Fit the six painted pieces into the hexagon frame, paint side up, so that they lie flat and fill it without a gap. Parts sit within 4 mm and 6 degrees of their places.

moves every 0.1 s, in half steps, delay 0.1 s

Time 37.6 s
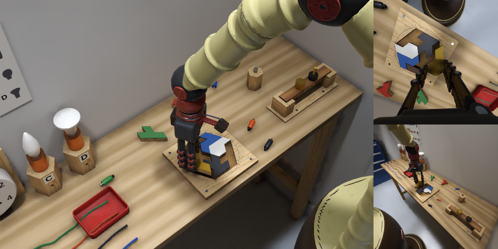C551 R498749431500600500464500407043e551596396

R512504503
R504500500
hold
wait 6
R503498499
R502500501
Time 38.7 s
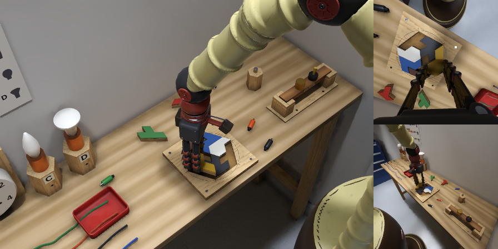C551 R500750432501600500464501407043e552596397

R502502501
R503506499
R503508499
R501506498
R501502498
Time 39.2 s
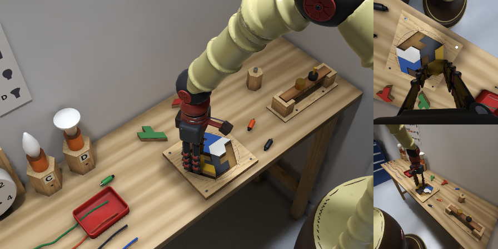C551 R500752432501600500464501407043e551598397

R503500499
hold
hold
hold
R503498499
R503502499
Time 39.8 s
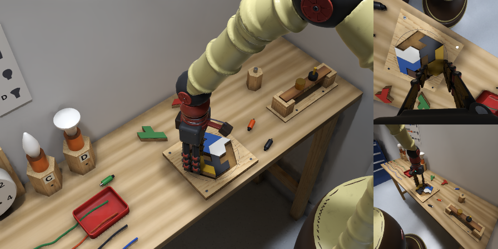C551 R499753432501600500464501407043e550598398

R503506499
R501510498
R501508498
R503504497
R506500496
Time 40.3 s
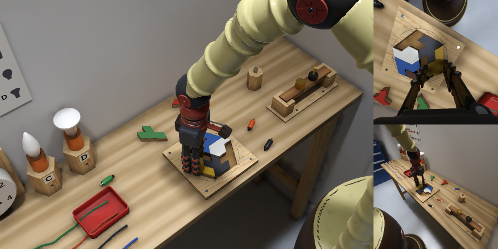C551 R499756432501600500464501407043e549600398

R506498496500500500514
R503498497500500500507
hold
hold
hold
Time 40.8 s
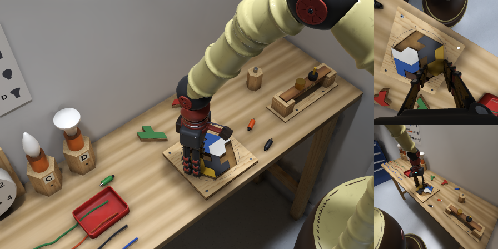C551 R500756431501600500464501407044e549600398

R503496499
hold
hold
R503488499
R502476501500500500493
R500462511499502502500
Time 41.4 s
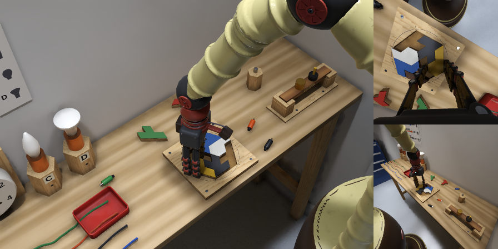C551 R500756431501600500464501407051e549599398

R499456528499508502500
R496462555500514500500
R493476582501522498504
R489490604500528500500
R487494621502530501500
